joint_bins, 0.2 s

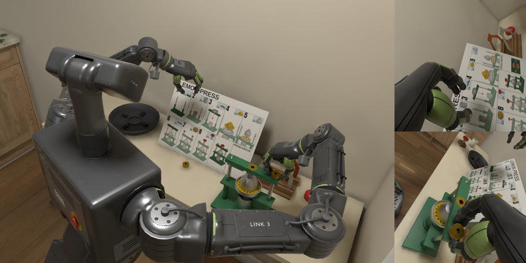R joints 89 44 -83 75 122 -81 -68, 517 -188 238, 0 0 -100, -14 99 0, 31, tips 14 24 124, 24 70 126, 6 70 125, -10 40 66, -21 39 60. L joints 65 59 -39 112 73 -72 1, 521 238 334, 31 2 -95, -73 64 -23, 34, tips 14 -22 124, 24 -71 125, 6 -71 125, -10 -40 66, -21 -39 60. Torso joints 468. Base. Camera -208 -533 977, 56 55 -62, 73 -68 7

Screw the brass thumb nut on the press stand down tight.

128 128 128 128 128 128 128 57 129 132 128 128 123 128 128 125 128 128 128 128 128 128 128 128 128 128 128 128 128 128 91 128 128 128 128 128 128 128 128 128 128 128 128 128 128 128 128 128 128 128
